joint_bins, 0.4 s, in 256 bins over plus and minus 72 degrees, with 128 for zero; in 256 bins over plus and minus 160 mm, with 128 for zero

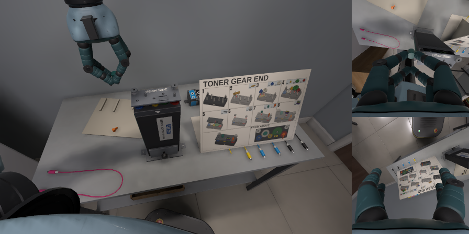R joints 158 49 -116 94 -45 115 135, 362 -249 496, 0 0 -100, 0 100 0, 112, tips 19 -66 131, 19 66 131, -19 66 131, -19 -66 131. L joints 130 60 -99 109 -54 108 -4, 368 234 377, -11 -7 -99, 52 -85 0, 10, tips 18 15 131, 19 -12 131, -19 -6 130, -19 6 130. Torso joints 622. Base. Camera 125 19 594, 59 15 -79, 25 -97 0

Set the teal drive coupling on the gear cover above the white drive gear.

128 128 128 128 128 128 128 255 128 128 128 128 128 128 128 128 128 128 128 128 127 117 125 133 130 113 153 0 128 128 128 128 128 128 128 128 128 128 128 128 128 128 128 128
